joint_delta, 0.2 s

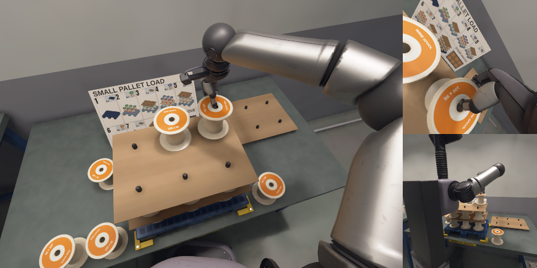R joints 118 23 70 89 -78 -73 41, 509 1 361, -30 -19 -93, 88 32 -35, 18, tips 13 14 105, 18 46 104, 3 44 105, -10 41 102. Torso joints 835. Base. Camera 123 4 756, 57 4 -82, 7 -100 0

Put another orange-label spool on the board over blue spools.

R494497492504493510504485t500517497i499494498m501495497r500499499 B500500500
